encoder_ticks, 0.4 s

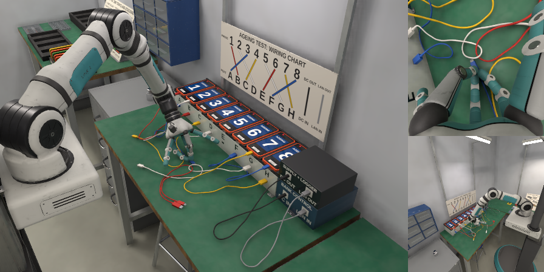R joints -33 62 86 -40 61 -31, 552 156 16, 5 -64 -76, -6 76 -64, 1, tips 0 -7 147, 113 -37 129, 9 6 145, -7 5 146, -113 -37 129. Torso joints 737. Base. Camera 29 -805 861, 43 70 -57, 85 -53 -1
1668,2756,3032,1591,2738,1691,1,0,-7,147,113,-37,129,9,6,145,-7,5,146,-113,-37,129,737,0,0,2048

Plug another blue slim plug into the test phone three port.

1669,2750,3036,1591,2740,1690,0,0,1,144,112,-36,131,4,6,144,-3,4,145,-111,-36,131,737,0,0,2048
